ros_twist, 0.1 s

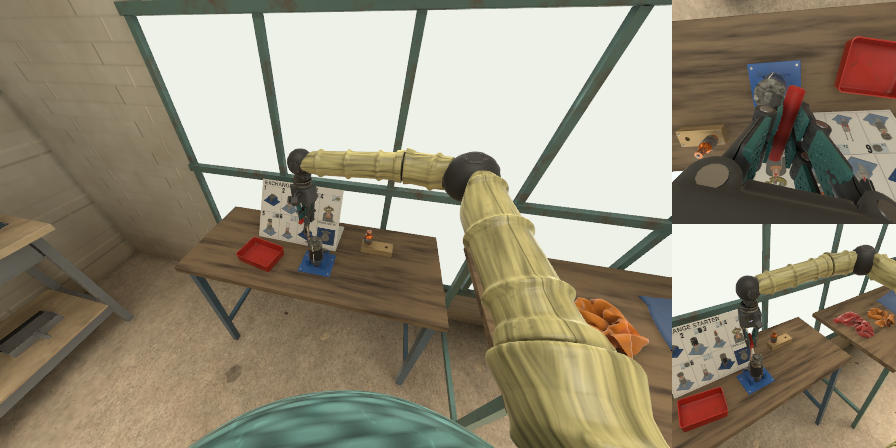R 826 36 275, 0 0 -100, 65 76 0, 14. Camera 135 -9 820, 76 -8 -64, -10 -99 0

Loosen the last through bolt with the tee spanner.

twist: {linear: {x: -0.009, y: 0.000, z: 0.002}, angular: {x: 0.00, y: 0.00, z: -1.91}}
gripper: {position: 0.000}
